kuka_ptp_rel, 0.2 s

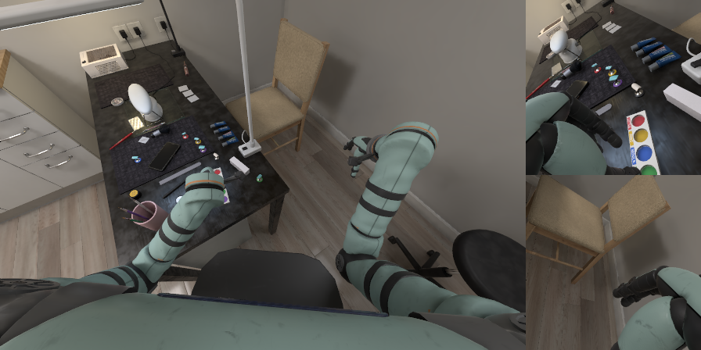R joints 25 -4 11 129 50 -140 48, 446 -231 189, 0 0 -100, 100 0 0, 81, tips 13 -10 103, 18 89 104, 3 90 105. L joints 11 17 -30 135 35 -141 131, 378 167 123, 18 -18 -97, -72 -70 -1, 14, tips 13 -21 104, 13 -58 106, 5 -36 62. Torso joints 259. Base. Head 4 53. Camera 120 5 620, 51 4 -86, 7 -100 -1

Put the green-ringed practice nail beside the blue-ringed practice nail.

R: PTP_REL {A1 -0.12, A2 0.07, A3 -0.03, A4 0.00, A5 -0.02, A6 0.16, A7 -0.06}
L: PTP_REL {A1 4.80, A2 -2.46, A3 -4.83, A4 -8.70, A5 -3.58, A6 3.51, A7 2.73}
L: GRIP(14.0)
